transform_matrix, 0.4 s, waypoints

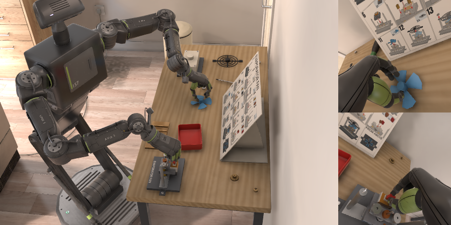R 602 -45 958, 7 5 -100, 90 42 9, 0, tips 15 38 124, 16 56 126, 7 45 63, -10 43 56, -22 42 51. L 436 387 908, 0 0 -100, -67 -75 0, 34, tips 15 -22 125, 24 -72 126, 6 -71 125, -10 -40 66, -21 -39 59. Base. Camera 1350 -926 2193, -49 58 -65, 80 60 -7
right matrix: -0.427 0.902 0.072 0.602 0.904 0.424 0.050 -0.045 0.014 0.086 -0.996 0.958; gripper: 0.000; thumb: 0.015 0.038 0.124; index: 0.016 0.056 0.126; middle: 0.007 0.045 0.063; ring: -0.010 0.043 0.056; little: -0.022 0.042 0.051
left matrix: 0.746 -0.666 0.003 0.436 -0.666 -0.746 0.001 0.387 0.002 -0.003 -1.000 0.908; gripper: 0.034; thumb: 0.015 -0.022 0.125; index: 0.024 -0.072 0.126; middle: 0.006 -0.071 0.125; ring: -0.010 -0.040 0.066; little: -0.021 -0.039 0.059
base: 0.000 0.000 0.000

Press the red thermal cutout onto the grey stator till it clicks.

right matrix: -0.427 0.902 0.069 0.603 0.904 0.425 0.040 -0.045 0.007 0.080 -0.997 0.953; thumb: 0.018 0.052 0.119; index: 0.019 0.041 0.120; little: -0.021 0.041 0.052
base: 0.000 0.000 -0.001
